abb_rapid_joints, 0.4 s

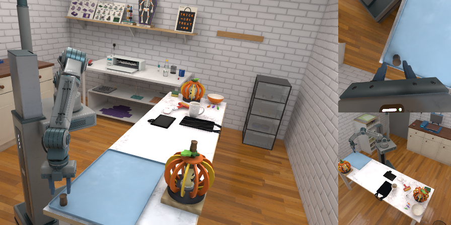R joints 106 56 -19 80 21 48 -8, -219 -541 71, 0 0 -100, 83 -55 1, 45. Torso joints 567. Base. Camera -511 -1304 738, 69 62 -38, 70 -71 11
MoveAbsJ [106.0,55.6,-18.8,79.9,21.4,47.9,-7.9], vmax, fine, tool0;
g_MoveTo 44.6;
Set_torso [567.3];
Set_base [0.0,0.0,0.0];

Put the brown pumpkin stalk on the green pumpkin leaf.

MoveAbsJ [105.9,56.1,-18.7,79.6,21.5,47.7,-7.7], vmax, fine, tool0;
Set_base [-0.2,0.0,0.0];
